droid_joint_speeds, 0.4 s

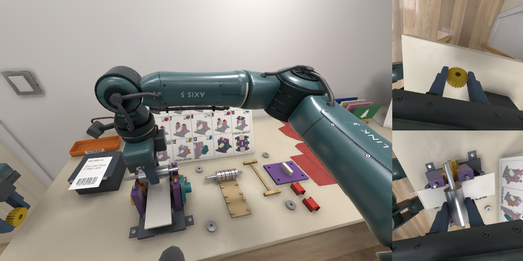R joints 103 3 -86 96 -78 98 1, 359 56 1020, 1 -8 -100, 100 4 1, 31. L joints 130 89 -125 124 93 -93 -52, 333 383 951, 1 0 -100, 100 5 1, 37. Torso joints 360. Base. Head -8 35. Camera 117 -12 1305, 81 -11 -57, -14 -99 0

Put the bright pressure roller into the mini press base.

[-0.03, 0.00, -0.03, 0.01, -0.03, -0.03, 0.00, 1.00, 0.00, 0.00, 0.00, 0.00, 0.00, 0.00, 0.00, 1.00, 0.000, 0.000, 0.000, 0.000, 0.00, 0.00]
